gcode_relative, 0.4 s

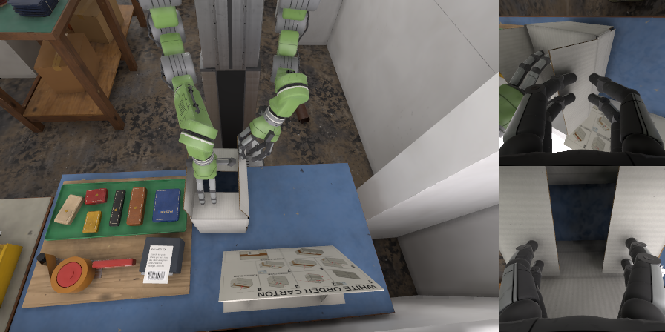R 483 -95 1001, 1 0 -100, 100 -2 1, 126, tips 18 -74 146, 18 74 147, -18 74 146, -18 -74 147. L 421 41 1064, 20 -43 -88, 2 90 -43, 18, tips 18 18 147, 18 -16 146, -18 -18 146, -18 18 147. Base. Camera 816 -21 1713, -47 8 -88, 8 100 5

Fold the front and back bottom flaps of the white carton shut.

T1 G91 G1 X0.0 Y0.0 Z0.0 A0.0 B0.0 C0.0 S126.0
T1 M100 (middle) 0.0 -1.4 0.3
T1 M100 (ring) 0.0 -1.5 -1.3
T2 G91 G1 X-0.9 Y-26.7 Z-16.2 A5.7 B-1.9 C0.5 S21.3
T2 M100 (index) 0.0 -1.8 0.2
